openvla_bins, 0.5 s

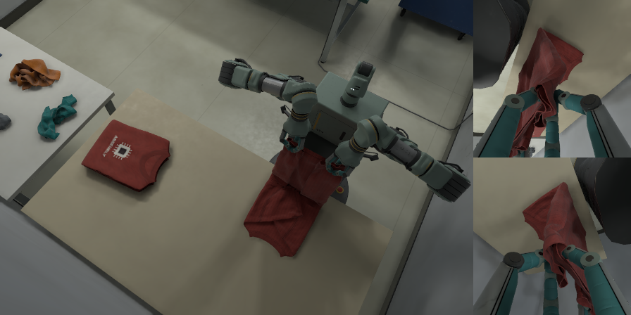R 205 -36 1281, -4 68 73, 100 6 0, 2, tips 0 -8 145, 10 6 146, -7 1 144. L 348 45 1244, -27 54 80, 43 81 -40, 3, tips 0 9 145, 10 -5 146, -8 -4 145. Base. Camera 1506, 2 -44 -90

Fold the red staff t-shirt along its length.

136 117 138 124 125 129 4 128 128 128 128 128 128 128 128 128 137 117 138 124 126 129 4 128 128 128 128 128 128 128 128 128 128 128 128
